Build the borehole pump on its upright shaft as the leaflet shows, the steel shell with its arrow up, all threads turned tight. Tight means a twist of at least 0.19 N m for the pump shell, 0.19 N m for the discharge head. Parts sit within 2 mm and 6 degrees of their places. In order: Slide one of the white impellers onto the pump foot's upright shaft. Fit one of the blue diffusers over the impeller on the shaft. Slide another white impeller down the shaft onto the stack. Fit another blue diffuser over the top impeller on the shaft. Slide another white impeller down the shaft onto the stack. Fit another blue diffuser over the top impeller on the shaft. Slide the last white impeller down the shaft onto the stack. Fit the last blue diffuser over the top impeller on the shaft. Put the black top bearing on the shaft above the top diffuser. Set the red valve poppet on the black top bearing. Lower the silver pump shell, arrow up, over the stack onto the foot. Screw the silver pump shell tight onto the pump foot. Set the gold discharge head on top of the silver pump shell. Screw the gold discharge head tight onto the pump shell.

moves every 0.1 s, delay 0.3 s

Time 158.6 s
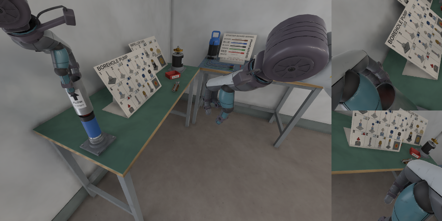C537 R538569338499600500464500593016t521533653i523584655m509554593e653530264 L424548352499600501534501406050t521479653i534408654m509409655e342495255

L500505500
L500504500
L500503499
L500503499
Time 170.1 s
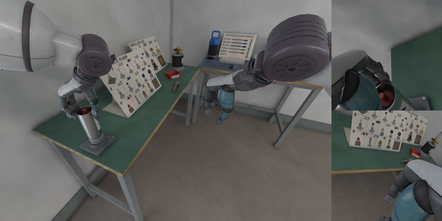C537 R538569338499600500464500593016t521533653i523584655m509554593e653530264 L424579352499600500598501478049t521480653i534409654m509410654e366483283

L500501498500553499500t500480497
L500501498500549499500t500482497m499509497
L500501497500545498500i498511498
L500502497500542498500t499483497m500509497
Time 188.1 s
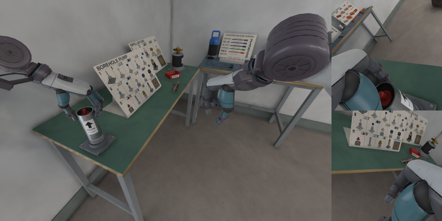C537 R538569337499600500464500593016t521533653i523584655m509554593e653530264 L425579352500600502406500465050t521478653i534407655m509408655e335512253

L499500499500498500500t494484497
hold
hold
L498500501
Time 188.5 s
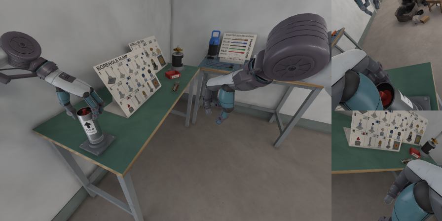C537 R538569337499600500464500593016t521533653i523584655m509554593e653530264 L425579352500600502400500497050t526478654i534407655m508408654e339510261

hold
hold
L499500500500500500500
Lt495484497m500512497
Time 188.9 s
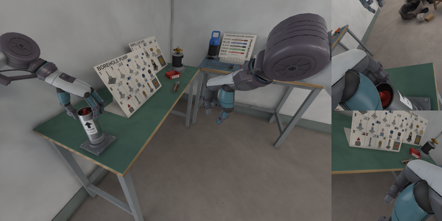C537 R538568338499600500464500593016t521533653i523584655m509554593e653530265 L425579352500600502400500490050t523478653i534408655m509407655e338511259

hold
hold
L500500500500500500500
hold
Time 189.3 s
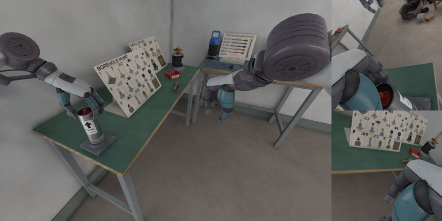C537 R538568338499600500464500593016t521533653i523584655m509554593e653530265 L425579352500600502401500490050t522478653i534408655m508407655e338511259

hold
hold
hold
L500500500500500500500
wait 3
L499500501500502500500t497490498i499506499m501507498
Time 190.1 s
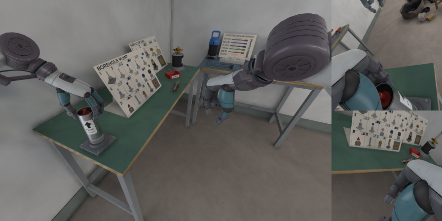C537 R538568338499600500464500593016t521533653i523584655m509554593e653530264 L425579352500600503401500489050t522479653i534409655m508408655e338511259

L498500502500503500500t499498500i500501500m500501500
Lt500501500i500499500m500499500
L498500501
Lt499501500i499500500m500499500
Li499500500
Lt500504500i500497500m500497500
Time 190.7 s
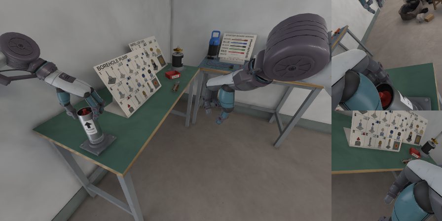C537 R538568338499600500464500593016t521533653i523584655m509554593e653530265 L425579352500600503400500491052t522480653i535408655m508407655e338511259

L499497500t500502500m500498500
L499484500t500504500i500494500m500494500
L500468501500499500500t500506500i499492500m500493500
L504457504500498500500t500509500i499491500m500491500
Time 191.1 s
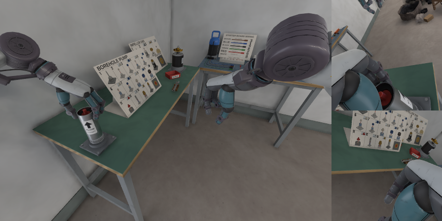C537 R538568338499600500464500593016t521533653i523584655m509554593e653530265 L425579352500600503400500491057t521482653i534404655m508404655e338511259

L509456509499496500500i500493500m501493500
L519468521499495500500t500504500
L528483533500494500500t500501500
L535500540500494500500
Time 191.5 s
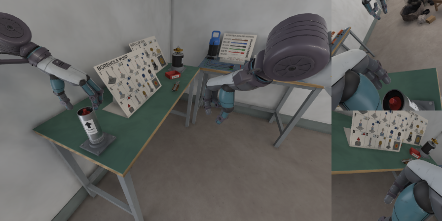C537 R538568338499600500464500593016t521533653i523584655m509554593e653530265 L426566353500600503401500489073t521489653i534395655m508396655e339508259

L537508542500493500500
L537515541501493500500
L536517540501493500500
L530517534501494500500
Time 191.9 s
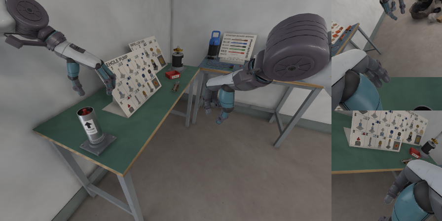C537 R538568338499600500464500593016t521533653i523584655m509554593e653530265 L437560366500600502402500481078t521492653i534393655m509393655e347498269

L523514527501495500500
L513509515
hold
hold
